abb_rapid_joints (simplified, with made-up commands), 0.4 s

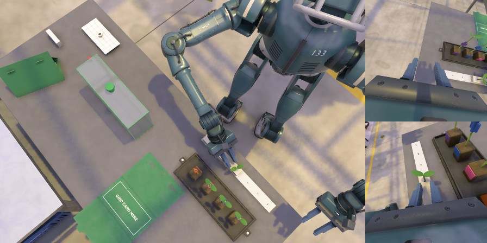R joints 84 34 -102 96 -87 27 -13, 524 9 48, 28 71 -65, 93 -36 1, 20. L joints 59 62 -45 99 68 -65 -166, 594 328 167, 68 -20 -70, -28 -96 1, 42. Torso joints 334. Base. Camera 778 -52 1160, -25 -16 -95, -53 85 0
T_ROB_R: MoveAbsJ [84.3,34.2,-101.6,95.9,-87.3,26.7,-12.6], v10, fine, tool0;
T_ROB_R: g_MoveTo 20.2;
T_ROB_L: MoveAbsJ [59.5,61.7,-45.2,98.9,68.0,-64.5,-165.7], v10, fine, tool0;
T_ROB_L: g_MoveTo 41.8;
Set_torso [333.9];
Set_base [0.0,0.0,0.0];

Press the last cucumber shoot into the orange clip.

T_ROB_R: MoveAbsJ [84.1,30.2,-102.1,93.3,-90.2,25.9,-8.6], v60, fine, tool0;
Set_base [0.0,0.1,0.0];
